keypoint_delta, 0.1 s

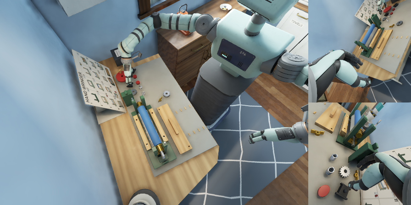R -195 759 558, 0 100 0, -11 0 -99, 43, tips 13 11 105, 18 67 105, 3 67 105. L 359 559 122, 0 100 0, 100 0 4, 41, tips 13 -12 105, 18 -66 106, 3 -65 105. Base. Camera 875, -5 89 45, 100 6 0

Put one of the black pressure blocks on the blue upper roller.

R480535519493499505503500495t500500500i500500500m500499500 L500500500504500500495500500t500500500i500499500m500500500 B500500500
